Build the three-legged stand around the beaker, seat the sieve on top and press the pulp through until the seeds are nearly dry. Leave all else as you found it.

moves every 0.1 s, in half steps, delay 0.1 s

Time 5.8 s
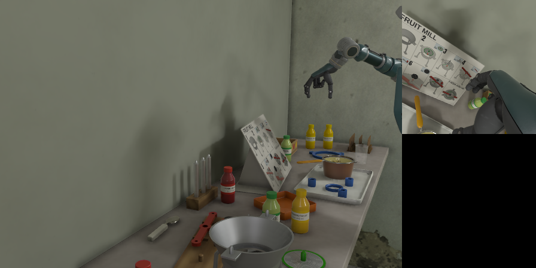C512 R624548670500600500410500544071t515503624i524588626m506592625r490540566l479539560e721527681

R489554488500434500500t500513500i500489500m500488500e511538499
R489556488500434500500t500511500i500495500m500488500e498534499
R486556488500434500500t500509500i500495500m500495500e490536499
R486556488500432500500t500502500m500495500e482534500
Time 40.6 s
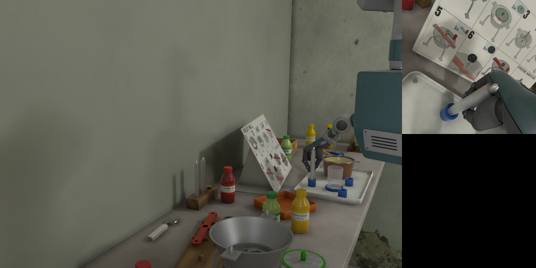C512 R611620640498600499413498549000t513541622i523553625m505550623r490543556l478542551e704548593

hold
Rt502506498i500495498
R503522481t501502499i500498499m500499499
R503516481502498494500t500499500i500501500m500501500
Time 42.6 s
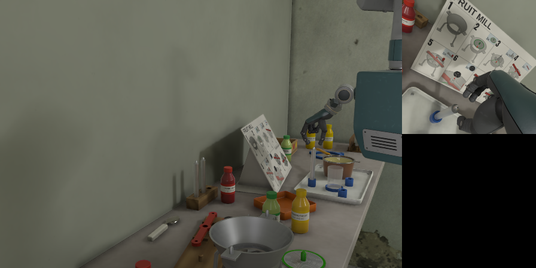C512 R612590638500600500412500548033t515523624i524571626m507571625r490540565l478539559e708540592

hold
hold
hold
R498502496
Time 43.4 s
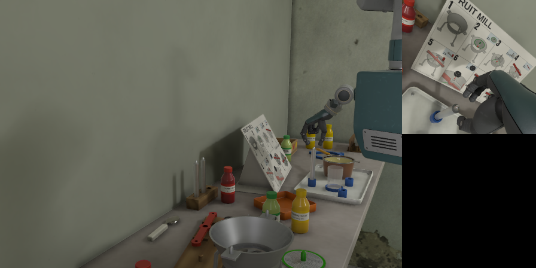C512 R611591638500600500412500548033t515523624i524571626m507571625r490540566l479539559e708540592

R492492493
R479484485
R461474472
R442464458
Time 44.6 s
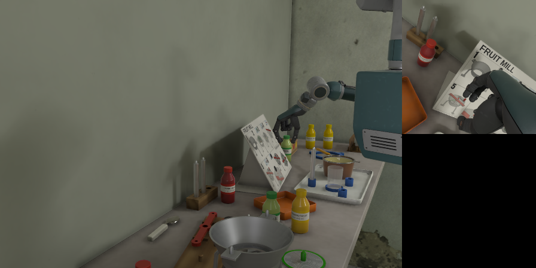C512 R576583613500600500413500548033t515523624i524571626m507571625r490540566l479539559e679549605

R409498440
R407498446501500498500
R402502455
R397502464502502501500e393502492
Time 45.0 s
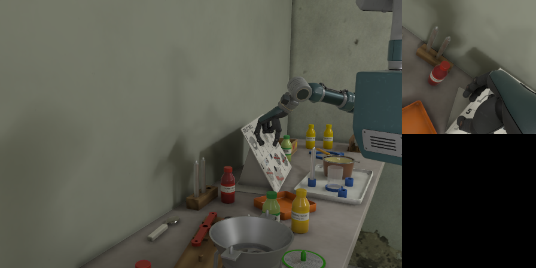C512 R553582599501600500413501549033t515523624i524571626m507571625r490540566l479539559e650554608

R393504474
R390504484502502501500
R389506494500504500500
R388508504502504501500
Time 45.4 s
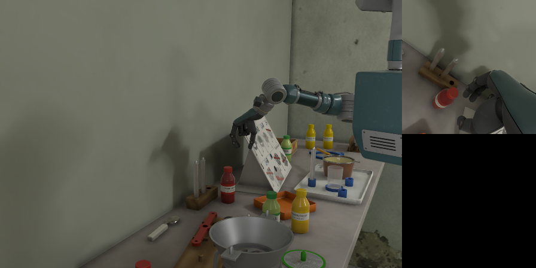C512 R533583595501600500413501550033t515523624i524571626m507571625r490540566l479539559e632553605

R393508508
R399508510502504501500
R416506509
R437504506
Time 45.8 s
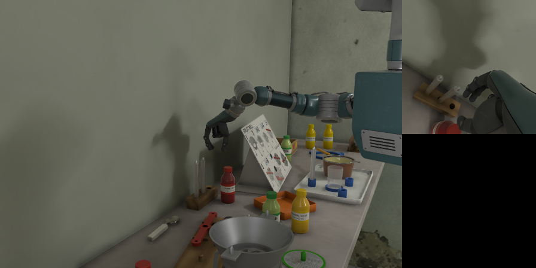C512 R509585597501600500415501552033t515523624i524571626m507571625r490540566l479539559e611551596

R462502504
R486500501500502503500e488492492
R500498500
hold
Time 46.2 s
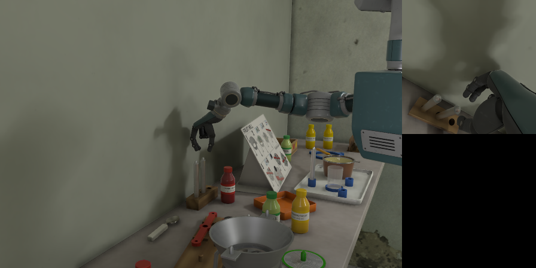C512 R500586597501600500415501553033t515523624i524571626m507571625r490540566l479539559e603549591

hold
hold
R496518499t500503500i500497500m500497500
R494540500t500504499i500497499m500498499
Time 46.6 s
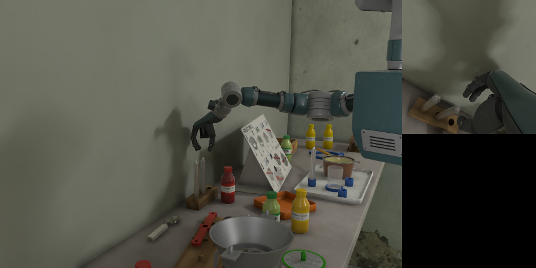C512 R500586598500600500415500553033t515523624i524571626m507571625r490540566l479539559e604550591

R496564499t501511498i499494499m499495499r500501498l500500499
R500576497t500502500i500498500m500499500r499500500l501500500
R501568498t500505499i499496499m500497499r500500499l500500499
R500550497t499496501i500502500m500501500r500500501l500500501
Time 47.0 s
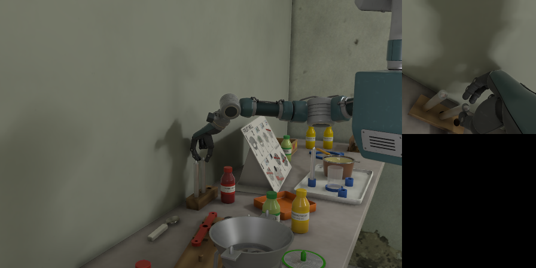C512 R499601598501600500415501553022t516529624i524566625m506567625r490540565l479539559e604557589

R501526496m500501501r500500501l500500501
hold
hold
Rt500499500
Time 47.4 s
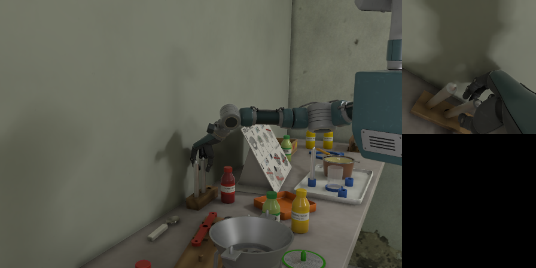C512 R499605598500600500415500553026t515527624i523568625m506568625r490540566l479539560e604559589

hold
hold
hold
R501498498
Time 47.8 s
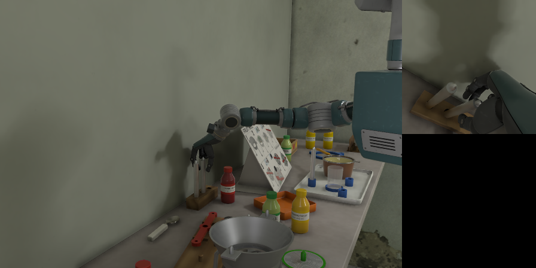C512 R499605598500600500415500553027t515526624i523568625m506568626r490540566l479539560e604559589

hold
hold
hold
Rt500504500i500496500m500494499
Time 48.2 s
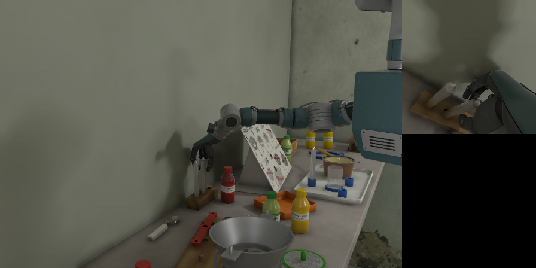C512 R499605598500600500415500553027t515526624i523568625m506568626r490540566l479539560e604559589

hold
Rt500504500m500495500
Rt500504500i500496500m500496500
Rm500496500
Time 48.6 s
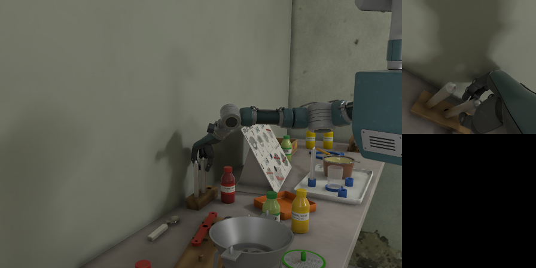C512 R499605598500600500415500553018t515530624i523564625m506562625r490540566l479539560e604559589

Rt500503500i500496500m500495500
Rt500499500i500496500m500500501
Ri500496500m500501500
Ri500496500
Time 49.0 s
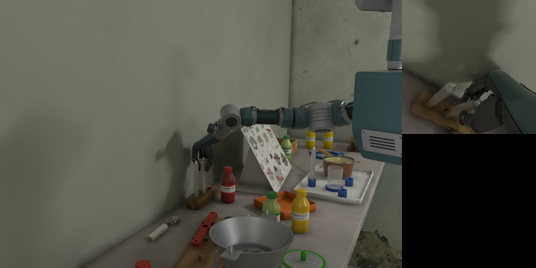C512 R499605598500600500415500553013t515531624i524560625m506559626r490540566l479539560e604559589

Rt500505499i500500499m500496499
Rt501511498i499499499m500494498r500501498l500501498
Rt501509498r500500497l501500497
Ri499497499r500500497l501500497
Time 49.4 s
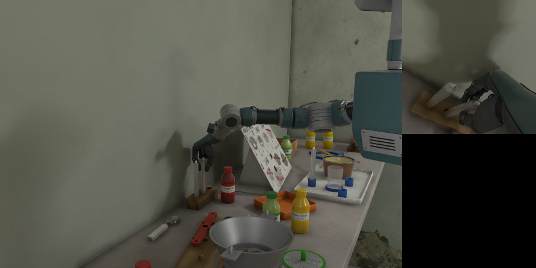C512 R499605598500600500415500553011t515533624i523559625m507559625r490541565l478539559e604559589

Rt501508498i500495499m499495498r500500497l501501497
Rt501509498r500500497l501500498
Rr500500497l500500498
Rt500509497r500500497l500500498
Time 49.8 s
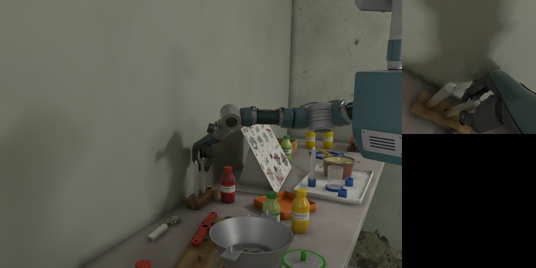C512 R499605598500600500415500553011t515533624i524559625m506558625r490540561l479540555e604559589

R500490497500498500500m500495498l500500498
R500472497500494500500t501509497r500501497l500501498
R503444497500492500500t501510497i499495498m500494497l500501498e501472511
R504416495502488501500e498456517
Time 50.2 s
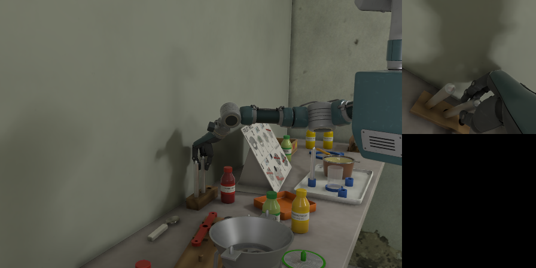C512 R499603598500600500414500551011t515533624i524559625m506558625r490540558l479540553e604558589

R504398495502484501500t501512496r499501499l500501499
R503392497500484500500t501513496i498494498m500493497
R504390495498482499500r500502499
R507390495500480500500
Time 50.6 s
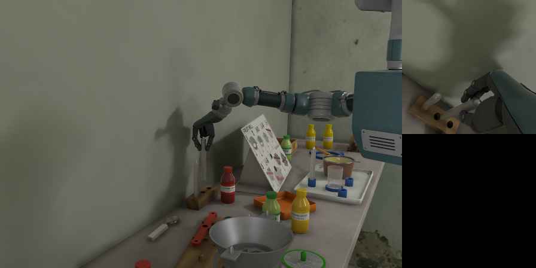C512 R500583598500600500409500542010t515533624i524558625m506558625r490542556l478541551e605548593

R528406492500472500500
R561430487500458500500
R588460486498448499500e571502543
R604486487498444499500e580516542
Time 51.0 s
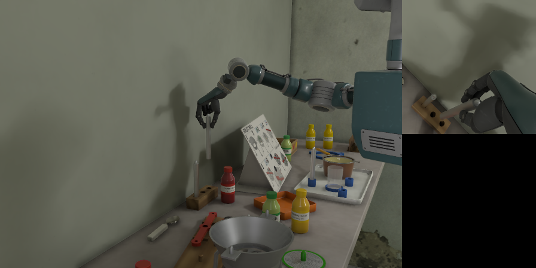C512 R509562596500600501401500516010t515533624i523559625m506558625r490543556l478542551e614541600

R608502485498442499500e585526536
R608508482498442499500
R607508484498444499500
R608510485498446499500
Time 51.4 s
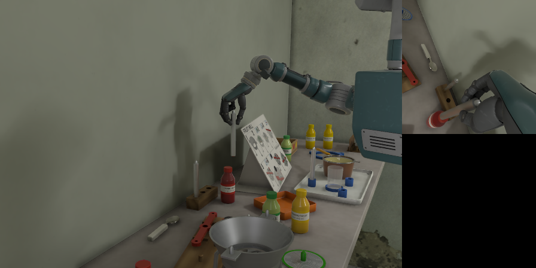C512 R529562594500600501402500479010t515533624i523559625m506558625r490543556l478542551e628545605

R608512491498450499500
R609514493498454499500
R608516498497458497500
R608518501498462496500
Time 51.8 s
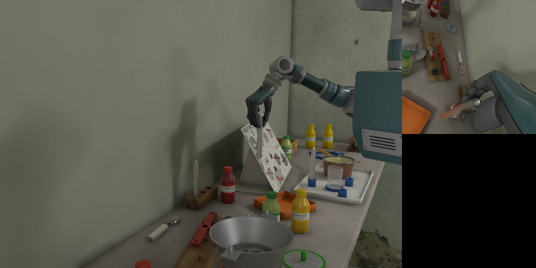C512 R552564593499600501417499444010t515533624i523559625m506558625r490543556l478542551e645550608

R605520504500466497500
R604522508498470499500
R606524512498474499500e590504491
R606526515500478497500e591498486
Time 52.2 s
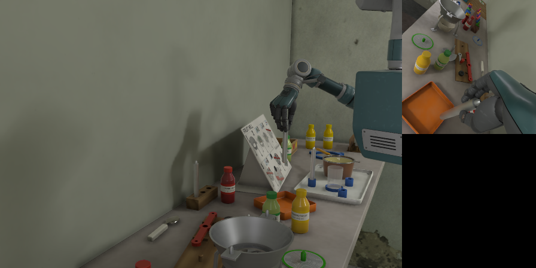C512 R578569595499600500436500423010t515533624i523559625m506558625r490543556l478542551e668553607

R603528515500480497500e588496481
R602526517498480499500
R603526515498480499500
R602526517498480499500
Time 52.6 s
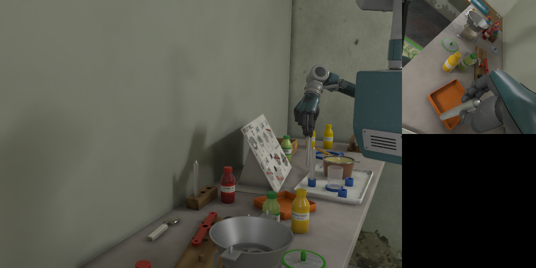C512 R601575599499600500449500414010t515533624i523559625m506558625r490543556l478542551e687552602

R602526517500478497500
R602526517500480497500
R589538513500482500500t500512496
R566558509500486500500
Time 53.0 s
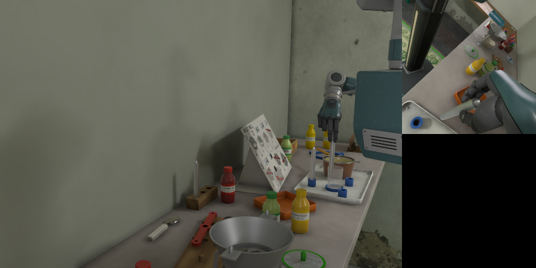C512 R623581603500600500462500407010t515533624i523559625m506558625r490543556l478542551e703547594

R540564506501492498500
R516554500
R503536497
hold
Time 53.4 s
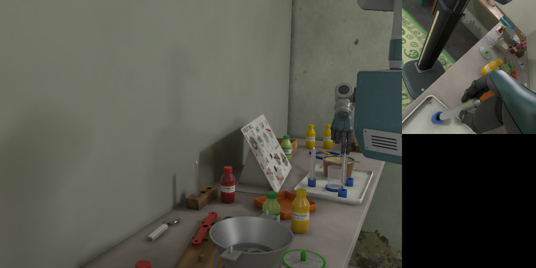C512 R631594604500600500468500405010t515533624i523559625m506558625r490543556l478542551e707546592

R500500497500500500500
hold
hold
R498506496
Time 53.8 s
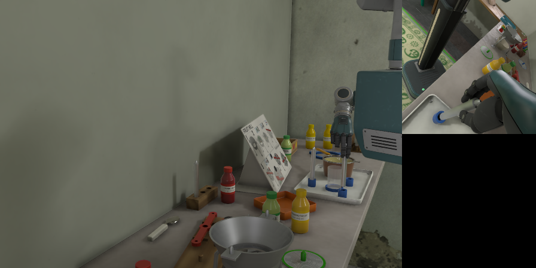C512 R631595604500600500468500405010t515533624i523559625m506558625r490543556l478542551e707547591

R498514493
R500518494
R501516496
hold
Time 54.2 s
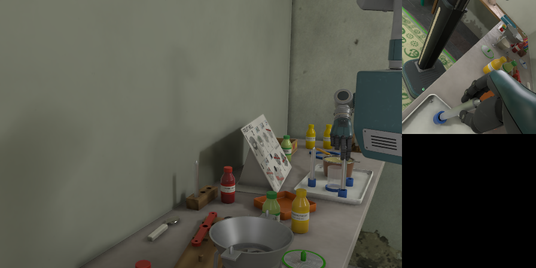C512 R631598604500600500468500405010t515533624i523559625m506558625r490543556l478542551e707547591

hold
hold
R498508499
R497518500
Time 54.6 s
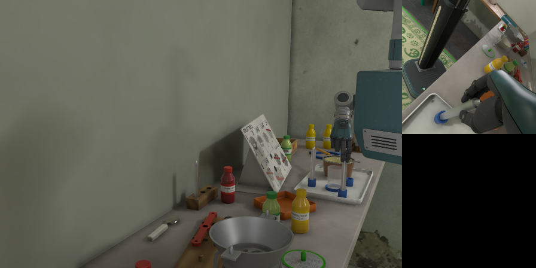C512 R631599604500600500468500405010t515533624i523559625m506558625r490543556l478542551e707547591

R498528499
R500542497
R500550497t501513496i499495498
R501556498
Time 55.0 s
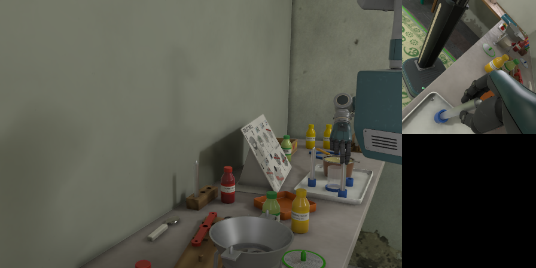C512 R630603604499600500467500405010t514533624i523558625m506557624r490543556l478542551e706549591

R501556498
R501554498
R503552497e497508500
R503548497
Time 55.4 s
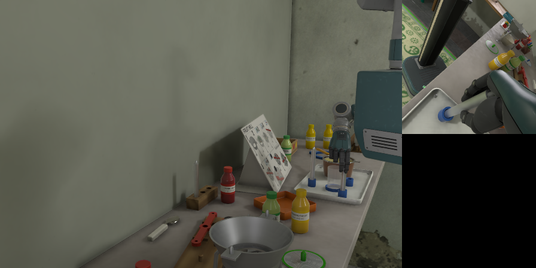C512 R630610604499600500467500405008t513534623i523560625m506554623r490543556l478542551e705552591

R503546497
R503544497
R503542497
R503542497
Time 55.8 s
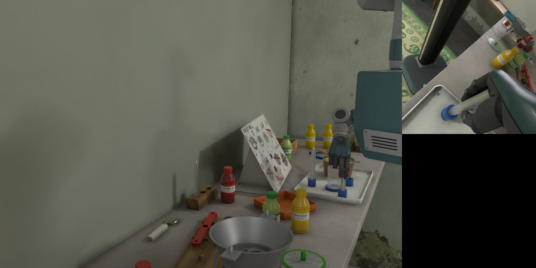C512 R630615604499600500467500405007t513534623i523560625m506553623r490543556l478542551e705552591

hold
R504534495
hold
hold
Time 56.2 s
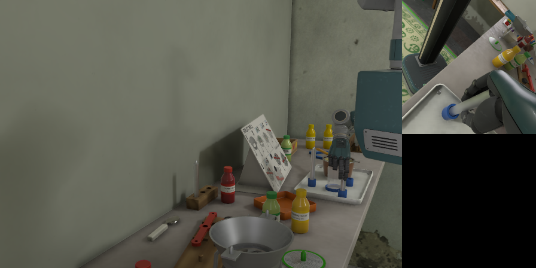C512 R630617604499600501467500405007t513534623i523559625m506553622r490543556l478542551e704553591

R504526495t502506499i500497499m500499500
R504518495t501500500i500499500m500499500
R504512495t500499500i500501500m500501500
R504506495t500499500i500502500m500502500
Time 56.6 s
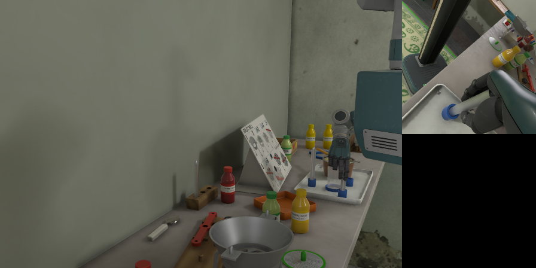C512 R630617604499600500467500405008t513533623i524560625m506553623r490543556l478542551e704553591

R503504497t500498500i500502500m500503500
R503500497t500497500i500503500m500504500
R502484494t501491500i500509500m500515501r500499504l500499501
R502464494t502492500m500519502l501498505
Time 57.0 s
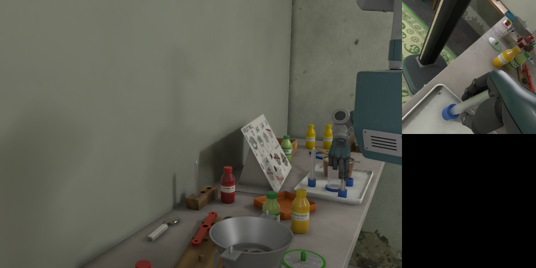C512 R630616604500600500467500405015t512530623i524563625m506556622r490543556l478541551e705552591

R498438496t502494501r500498507l500499504
R497418497i500502501m500505502l500499503
R500410497t501499501m500499501r499500503l500500502
R500414497r500500502
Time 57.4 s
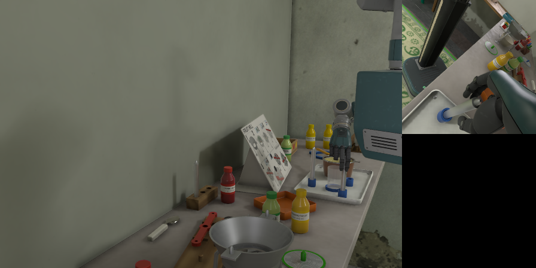C512 R630602604500600500467500405035t514523624i524571625m506573625r490541563l478540556e706547591

R498432496r500500502l501500502
R500452497
R500476497r500499501l500500502
R500492497
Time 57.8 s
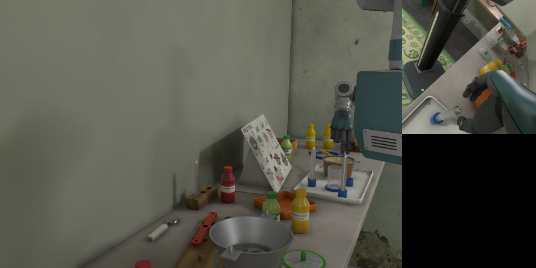C512 R631589604500600500468500405034t515522625i524571626m506571625r490541565l479539558e706545592

Rr500500501
hold
hold
Rl501499501
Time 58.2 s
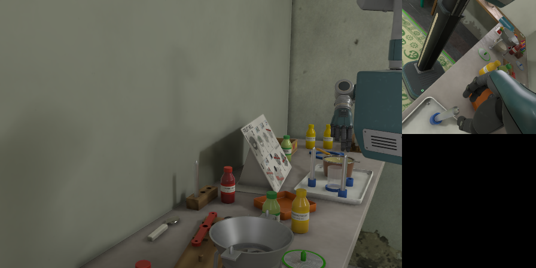C512 R631588604500600500468500405034t515522625i524571626m506571625r490540566l478540559e706545592

hold
R498500496
hold
hold
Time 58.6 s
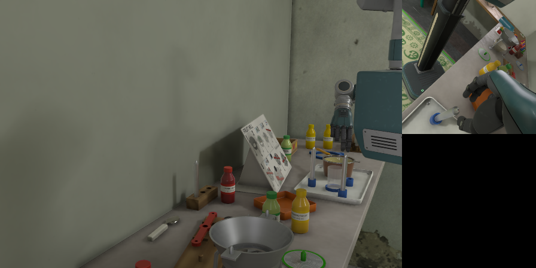C512 R630588604500600500468500405034t515522625i524571626m506571625r490540566l479539560e706545592

R500500497
hold
R490498496500502500500
R472496492500506500500
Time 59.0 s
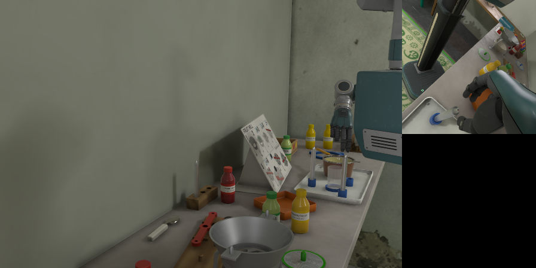C512 R630588604500600500468500405034t515522625i524571626m506571625r490540566l479539560e706545592

R448494487500510500500
R423492482501514498500
R408490478501518498500e440528530
R399488476500522500500
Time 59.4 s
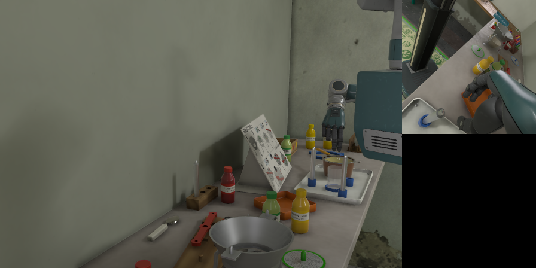C512 R620587602500600500461500408034t515522625i524571626m506571625r490540566l479539560e699550596

R396486476502522501500
R399488476502522501500
R398488478502524501500
R396488476502524501500
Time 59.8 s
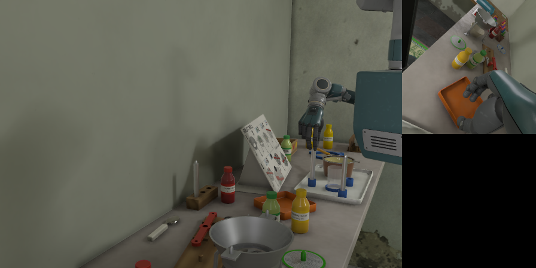C512 R595584597501600500445501417034t515522625i524571626m506571625r490540566l479539560e679558603

R395490478502526501500
R394494480502530501500
R394496482502534501500
R394496482502538501500e427498505
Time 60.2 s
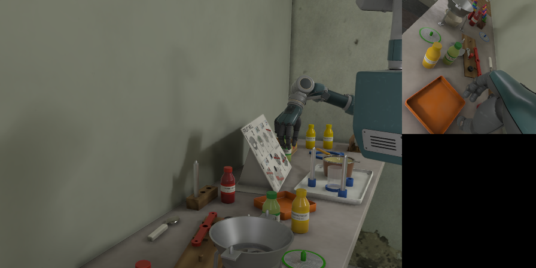C512 R574583593501600500430501428034t515522625i524571626m506571625r490540566l479539560e665560605

R392498484502542501500
R391502485502546501500
R390504487502550501500
R389506488502554501500
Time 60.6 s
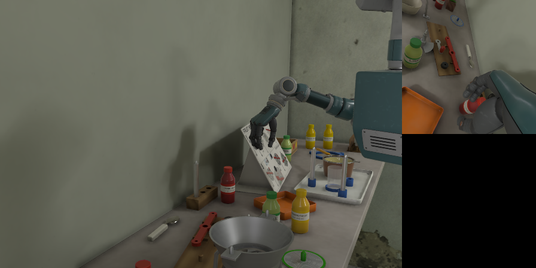C512 R548582590501600500410501457034t515522625i524571626m506571625r490540566l479539560e643560605

R387508490503556503500
R389508491503558503500
R389508491502558501500
R387508493502558501500
